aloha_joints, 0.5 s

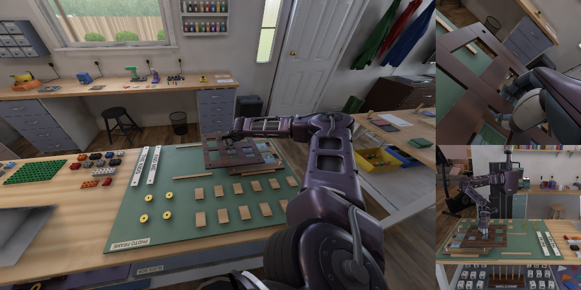R joints 102 76 -122 96 55 -50 68, 501 -446 82, 0 0 -100, 86 -51 0, 19, tips 12 23 104, 20 55 105, 5 55 105, -8 35 47, -18 35 43. Torso joints 634. Base. Camera 116 -57 564, 59 -48 -66, -63 -77 0
[1.788, 1.328, -2.133, 1.668, 0.952, -0.866, 1.192, 0.24, 0.012, 0.023, 0.104, 0.020, 0.055, 0.105, 0.005, 0.055, 0.105, -0.008, 0.035, 0.047, -0.018, 0.035, 0.043, 0.634, 0.000, 0.000, 0.000]

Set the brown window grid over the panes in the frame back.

[1.779, 1.539, -2.102, 1.555, 1.097, -0.738, 0.826, 0.05, 0.014, 0.039, 0.099, 0.019, 0.045, 0.102, 0.005, 0.048, 0.102, -0.009, 0.036, 0.047, -0.018, 0.035, 0.043, 0.634, 0.000, 0.000, 0.000]
